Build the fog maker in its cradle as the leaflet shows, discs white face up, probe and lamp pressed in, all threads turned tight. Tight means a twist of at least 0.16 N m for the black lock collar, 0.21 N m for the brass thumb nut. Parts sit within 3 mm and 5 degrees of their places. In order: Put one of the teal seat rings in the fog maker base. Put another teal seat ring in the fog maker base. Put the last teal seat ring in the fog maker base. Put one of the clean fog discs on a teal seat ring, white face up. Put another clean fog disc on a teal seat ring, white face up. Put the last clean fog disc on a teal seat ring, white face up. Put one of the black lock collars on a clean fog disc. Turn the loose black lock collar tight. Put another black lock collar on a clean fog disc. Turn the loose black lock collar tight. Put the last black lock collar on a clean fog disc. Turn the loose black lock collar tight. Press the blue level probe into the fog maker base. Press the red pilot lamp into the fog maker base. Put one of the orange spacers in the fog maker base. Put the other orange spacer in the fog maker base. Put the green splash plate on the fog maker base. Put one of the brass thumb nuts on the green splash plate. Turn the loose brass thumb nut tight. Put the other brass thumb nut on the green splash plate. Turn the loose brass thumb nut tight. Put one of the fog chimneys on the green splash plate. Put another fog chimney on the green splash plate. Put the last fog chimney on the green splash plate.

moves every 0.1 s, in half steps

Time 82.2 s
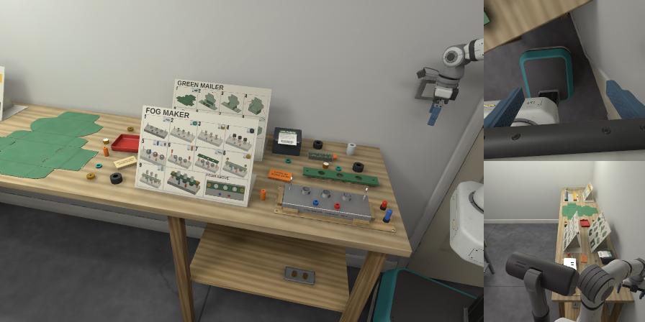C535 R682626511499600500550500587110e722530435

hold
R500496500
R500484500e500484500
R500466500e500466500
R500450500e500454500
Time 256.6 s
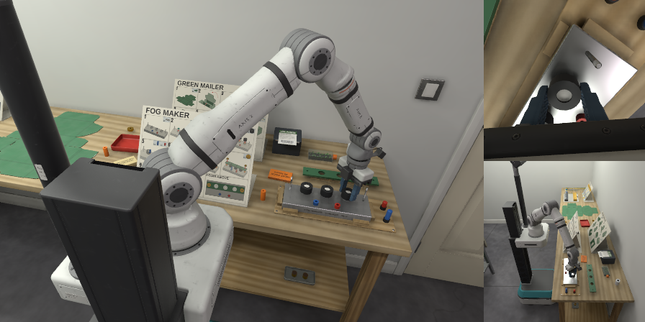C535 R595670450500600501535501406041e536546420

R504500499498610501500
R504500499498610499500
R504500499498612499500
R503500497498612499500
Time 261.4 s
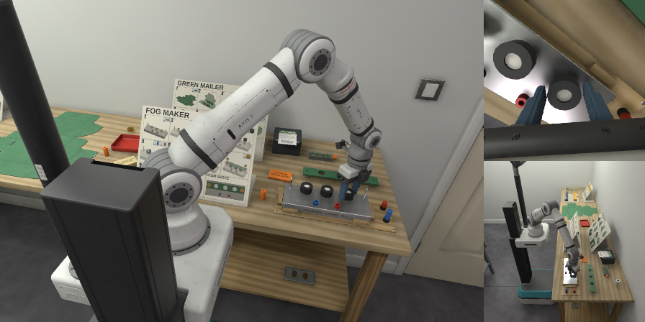C535 R596670450500600500582500558049e536546420

R500500500500446500500
R500500500500476500500
R500498500500492500500
hold
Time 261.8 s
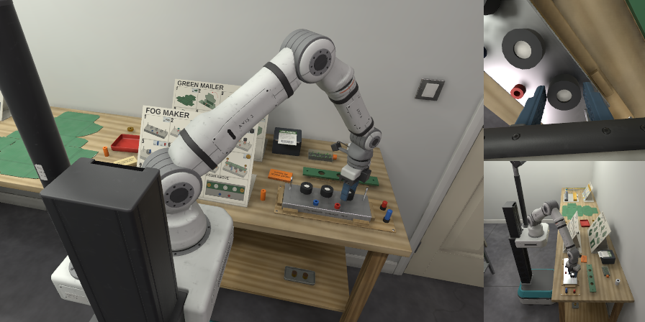C535 R596670450500600500571500571049e536546420

R500500500500500500460
R500500500500500500460
R500500500500500500460
R500500500500502500460
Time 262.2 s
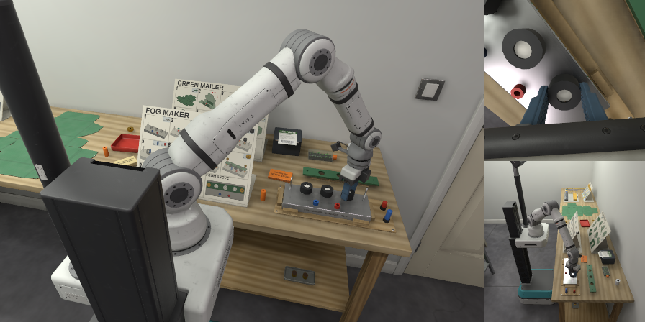C535 R596670450500600500571500571040e536546420

R500500500500508500500
R500500500500544500500
R500500500500584500500
R500500500500608500500
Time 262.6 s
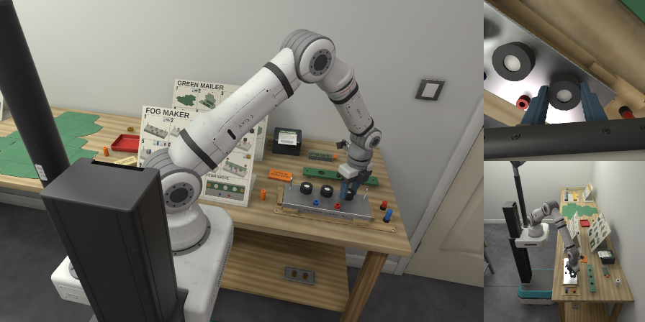C535 R596670450500600500592500539040e536546420

R500500500500612500500
R500500500500612500500
R500500500499612498500
R502500499499612498500
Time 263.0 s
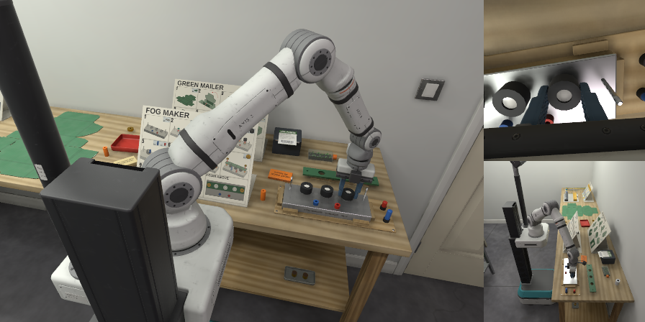C535 R595670450500600500596500472040e536546420

R502500499500614500500
R502500499499614498500
R502500499499612498500
R502500499500612500500
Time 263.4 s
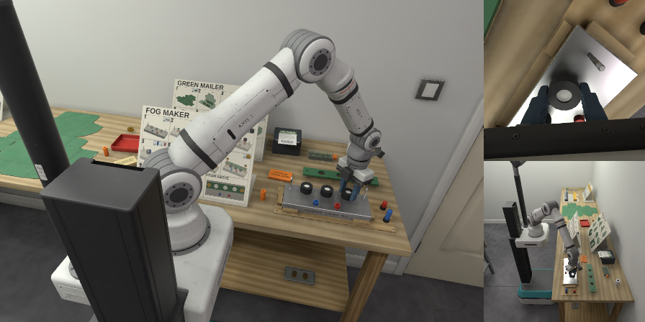C535 R595670450500600501540501408040e536546420

R504500499499612498500
R504500499498612499500
R504500499498612501500
R503500497498614501500
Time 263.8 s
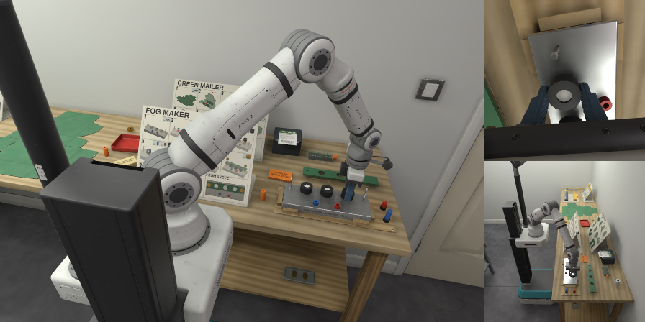C535 R595670450500600501464501407040e536546420

R503500497498614501500
R503500497498612499500
R503500497498612499500
R503500497498612501500
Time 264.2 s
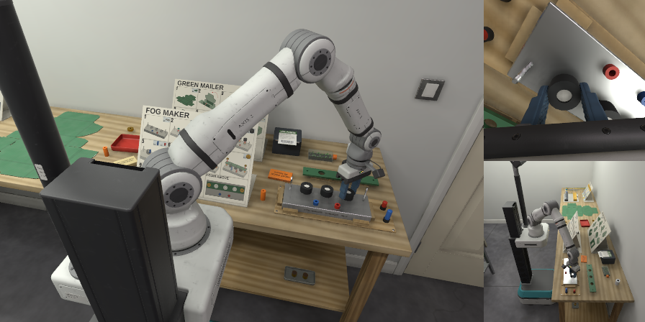C535 R595670451500600501409501460040e536546420

R503500495498614501500
R501500496498612501500
R501500496498610501500
R501500496498594501500
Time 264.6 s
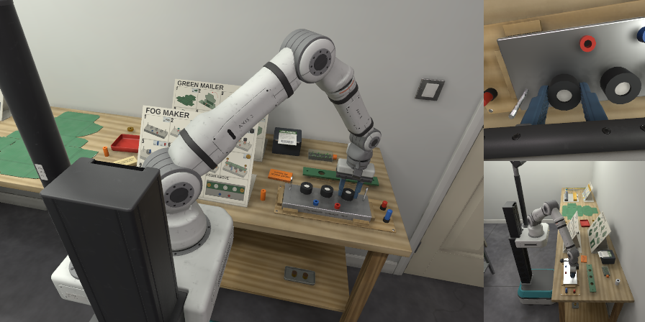C535 R596670450501600501406500534040e536546420

R501500496498574501500
R501500498500546500500
hold
hold
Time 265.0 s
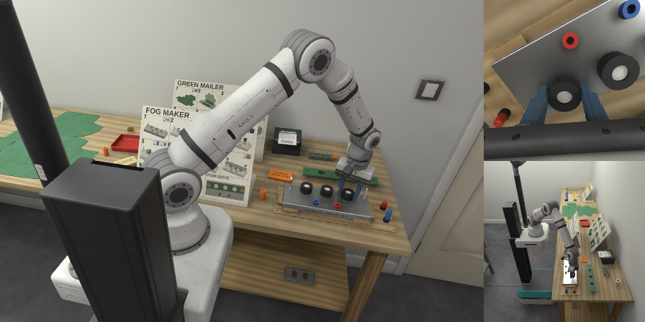C535 R595670450500600500417500555041e537546420

hold
R502500499500504500510
R502500499500504500508
hold
hold
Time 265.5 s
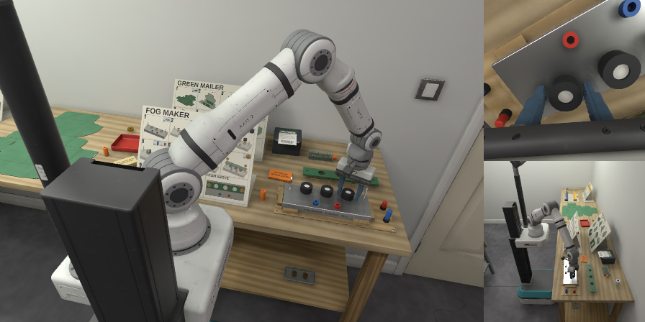C535 R596670450500600500418500557049e537546420

R500492500
R500478500
R501460498500494500500
R502446493500484500500
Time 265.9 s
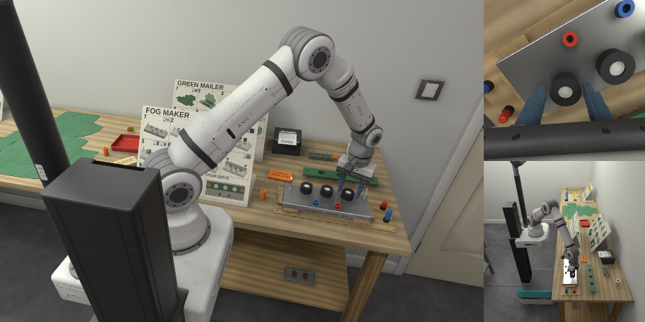C535 R596667450500600500417500556049e535544419

R510442483500460500487
R517450472500428500500
R523462464500404500500
R527476465500392500500
